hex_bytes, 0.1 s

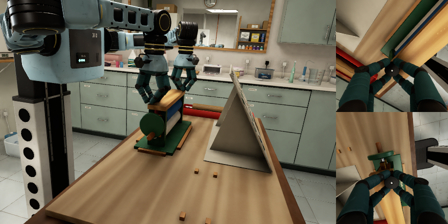R -38 159 687, 0 100 1, -89 0 46, 4, tips 19 -11 130, 19 10 130, -19 10 130, -19 -11 130. L 72 159 927, 0 100 0, -91 0 -42, 5, tips 19 10 130, 19 -11 130, -19 -9 130, -19 10 130. Base. Camera 340, 2 28 96, 100 -6 0

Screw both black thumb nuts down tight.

8008008008067FCAA3FFF80080080080080080080080080080080080080480A802800802AABFFF800800800800800800800800800800800800800800800
